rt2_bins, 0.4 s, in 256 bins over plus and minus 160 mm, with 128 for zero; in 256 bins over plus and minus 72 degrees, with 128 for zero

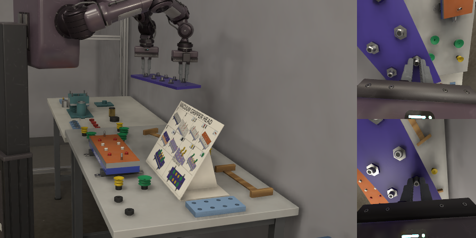R 601 -187 346, 0 1 -100, 90 -43 0, 14. L 538 19 347, 0 0 -100, -84 55 0, 14. Base. Camera -653 -1768 640, 60 77 -23, 79 -61 4

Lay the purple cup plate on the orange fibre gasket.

0 127 128 128 128 128 128 255 127 128 128 128 128 128 255 43 144 109
